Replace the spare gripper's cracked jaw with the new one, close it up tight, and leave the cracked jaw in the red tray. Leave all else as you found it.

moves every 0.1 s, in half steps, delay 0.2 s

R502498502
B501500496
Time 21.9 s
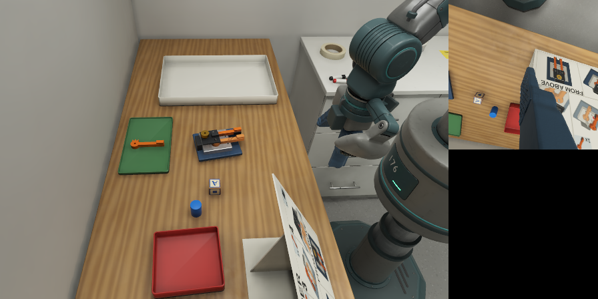C546 R564623357501600500505500400090e632497381

B505500485
B510500469
B516500454
R500498502 B520500441
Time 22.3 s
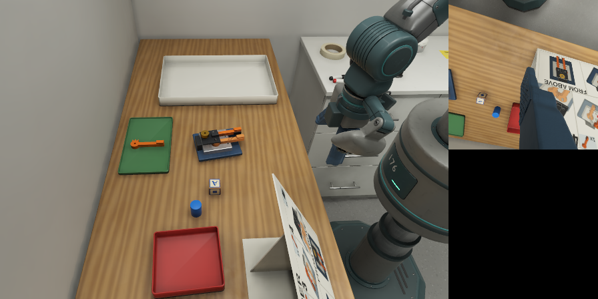C546 R562623360501600500502500400090e631497382

B523499431
B525499425
B526499422
B526499424
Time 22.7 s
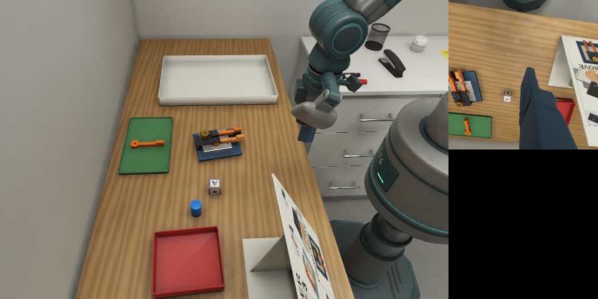C546 R550623379501600500485500401090e622497388

B524499429
B521499437
B517500448
B513500463
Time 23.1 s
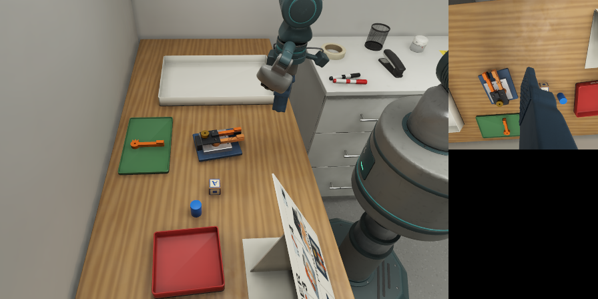C546 R539623405501600500465500406090e613497399

B507500479
hold
hold
hold
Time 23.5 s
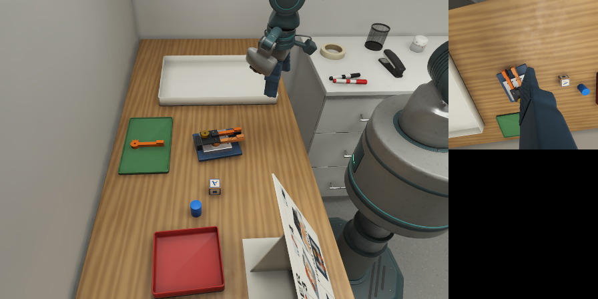C546 R537623417501600500457500410090e608497405

hold
hold
hold
hold
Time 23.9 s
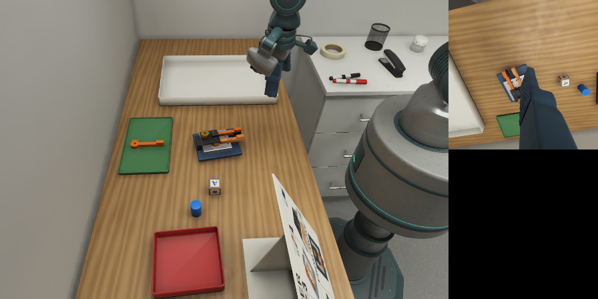C546 R537623417501600500457500410090e608497405

R488502503500510500460
R469510506500522500460
R441520512500540500460
R419528516500554500460
R396538521499570503477
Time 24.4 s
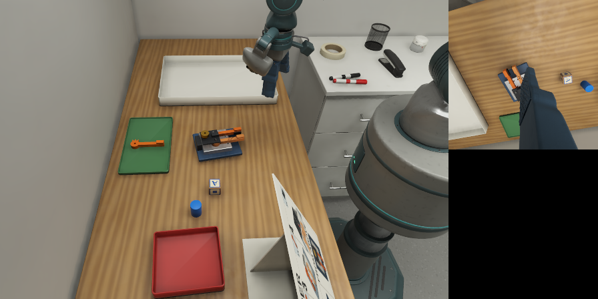C546 R534624417501600500451500413080e605498406

R380544524500582503500
R371546527500588503500
R373550527501586503500
R390568523501574503500
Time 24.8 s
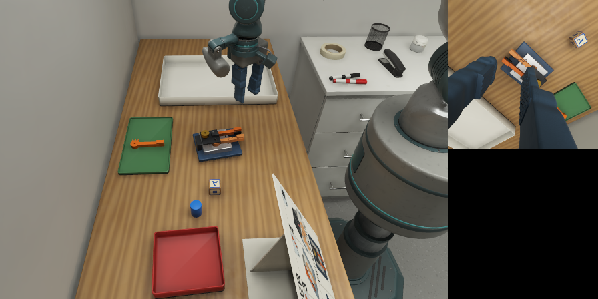C546 R514632421501600499417500444032e587508409

R416586516501560502500
R452600510502536502500
R482596505
R500576500
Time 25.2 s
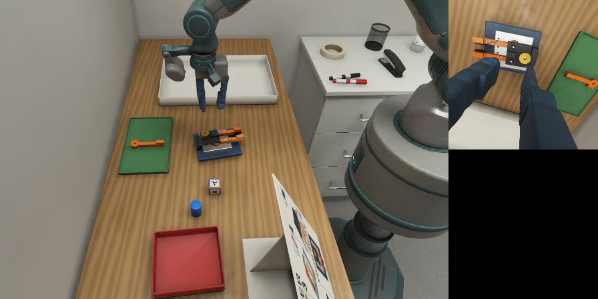C546 R491646426502600499400502493033e567525413

R504550500
R504524500
hold
R502498500
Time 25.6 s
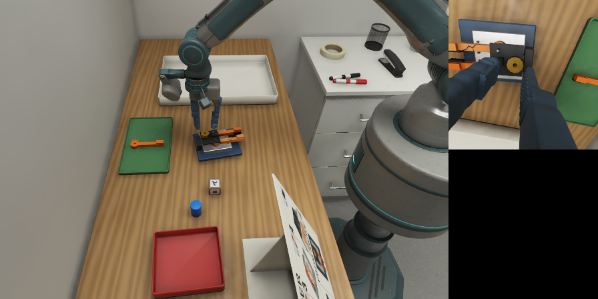C546 R489662426501600500400501499033e559535414

hold
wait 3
R506496502
R506494502
hold
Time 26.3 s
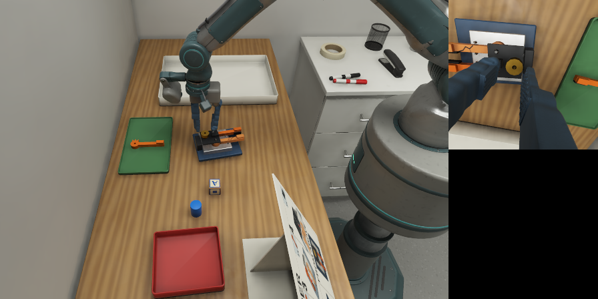C546 R489663426500600500400500499033e559535414

hold
hold
R502502500500506502500
R500508498500510502500
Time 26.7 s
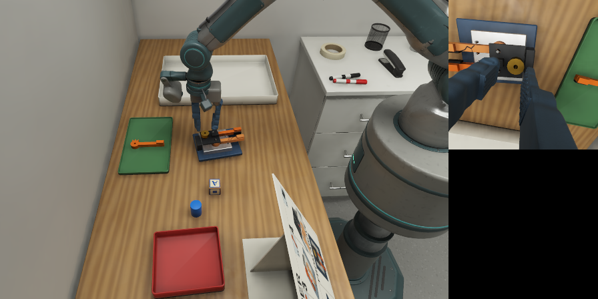C546 R489663426500600500400500499033e559535414

R502516498500510500500
R502522500500504500500
R502526502
R502524502
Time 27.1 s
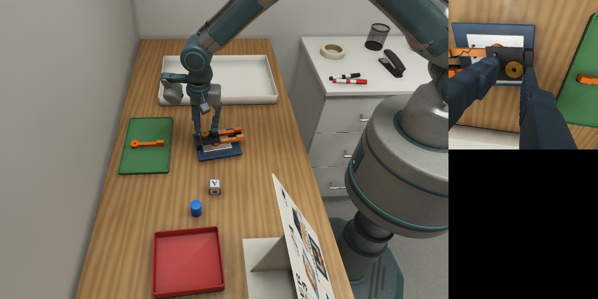C546 R489665426500600500400500505033e559536414

R504516500
R506508500500500500482
R506502500
hold
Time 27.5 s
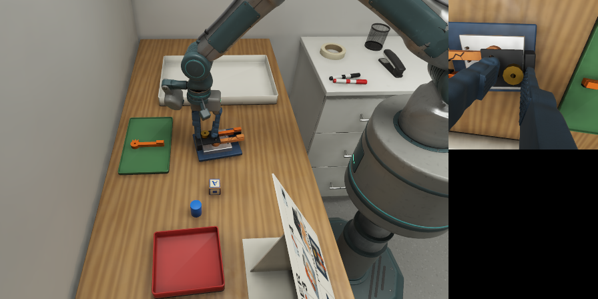C546 R489670426500600500400500504032e557539415

hold
hold
hold
R502502500500492500500
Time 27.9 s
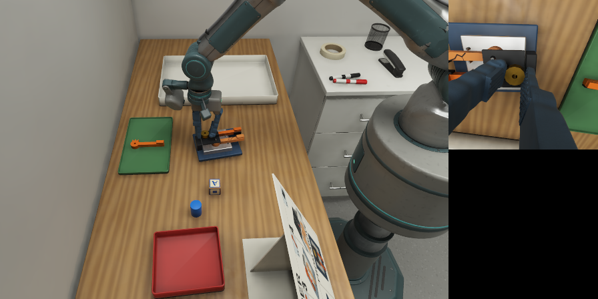C546 R489670426500600500400500505024e557539415

R502500496500452500500
R504500490500406500500
R507500488500380500500
R509500488500374500500
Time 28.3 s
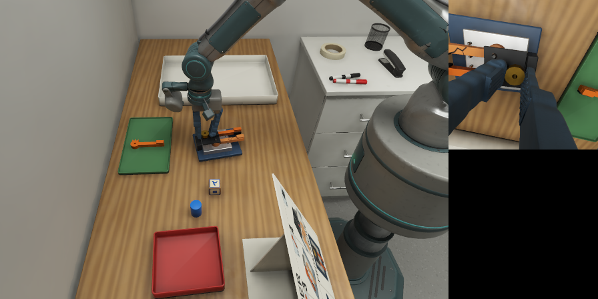C546 R489670425500600500401500484024e557539414

R513500489500374500500
R513502490501374498500
R515500493502374499500
R516500497502374499500
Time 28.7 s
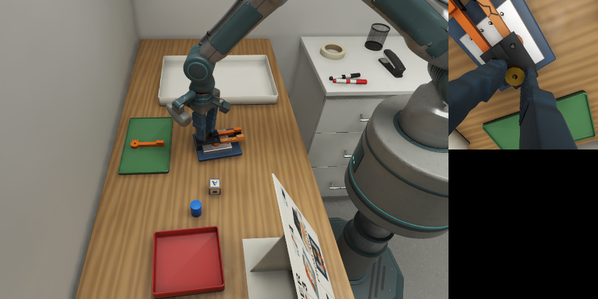C546 R490670423499600499448499415023e557538413

R516500498502374500500
R516500502502382500514
R512500503502422500510
R508500501502466501500
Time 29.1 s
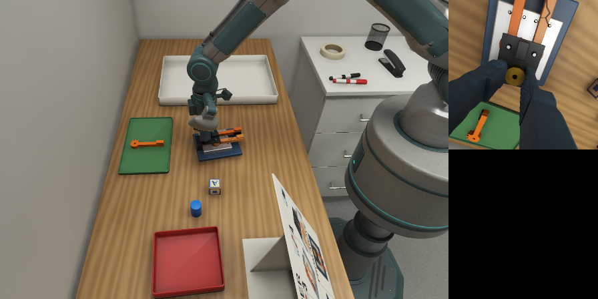C546 R493670422500600499532499405023e558536413

hold
R502496501500508500500
R498494496500550500500
R493490493500596500500
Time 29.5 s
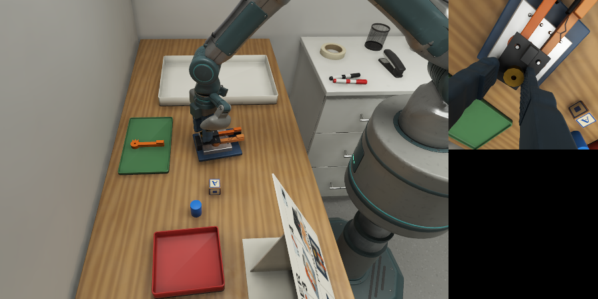C546 R494670422500600500554500416033e558536413

R489492495500624500500
R487494501500630500500
R486498508498630500500
R486496511498628502500
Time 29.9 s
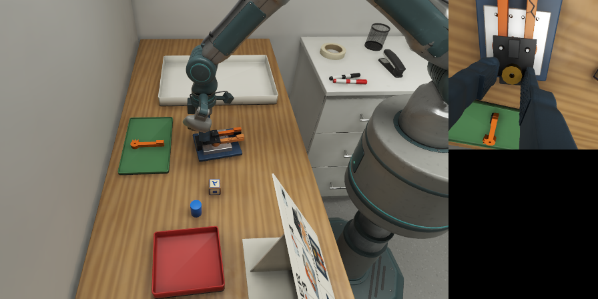C546 R492670421500600500491500400033e558536412

R491498515498628501500
R495498516500628500500
R500498518500628500500
R502496519499628502500
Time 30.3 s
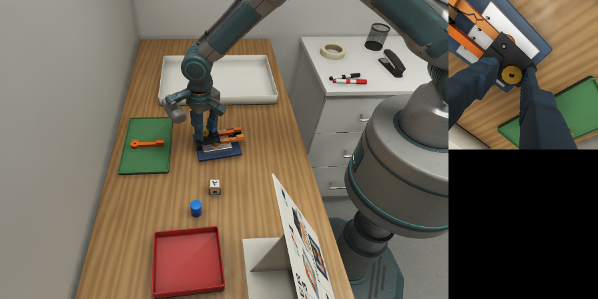C546 R489669424500600500416500445033e557538413

R506496518500628502500
R510496516500628500500
R515500511500628500500
R517502508500620500481
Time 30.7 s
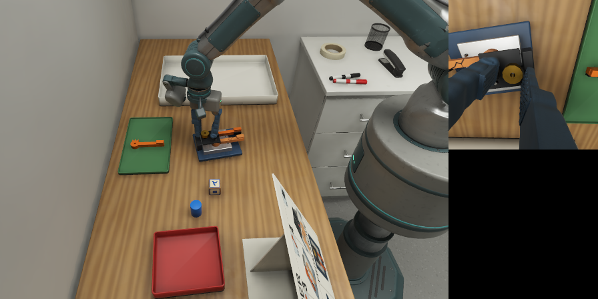C546 R489670427500600500405500531033e557538415

R515502503500580500500
hold
hold
R500496500500490500500
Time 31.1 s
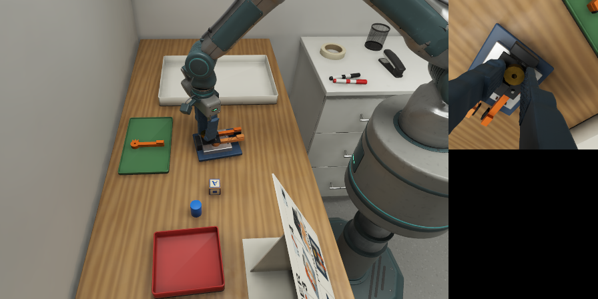C546 R491670428500600500446500584024e558538416

R497496498500450500500
R494496494500404500500
R492496491500376500500
R496496488500372500500
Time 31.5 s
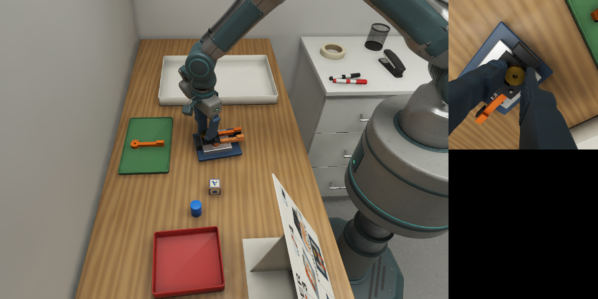C546 R491670428500600500430500571023e558538416

R498496487500372500500
R501496485500372500500
R504496486500372500500
R507496485500372498500
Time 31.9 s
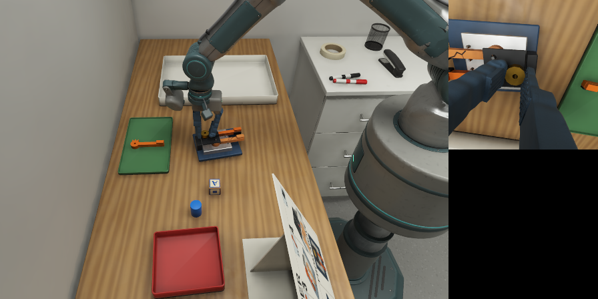C546 R489670426499600500401499490023e557538415

R510496487501372498500
R514496488501372498500
R516496492502372499500
R518496496502372499500
